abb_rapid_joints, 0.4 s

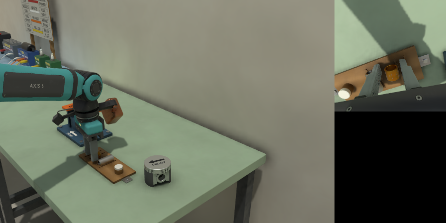R joints -43 -4 113 0 71 27, 456 365 30, 0 0 -100, -27 96 0, 37. Camera 403 -574 571, 28 87 -40, 95 -31 -1
MoveAbsJ [-42.8,-4.2,112.6,-0.1,71.5,27.2], vmax, fine, tool0;
g_MoveTo 37.0;

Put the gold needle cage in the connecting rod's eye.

MoveAbsJ [-42.8,-4.3,113.0,-0.1,71.1,27.2], vmax, fine, tool0;
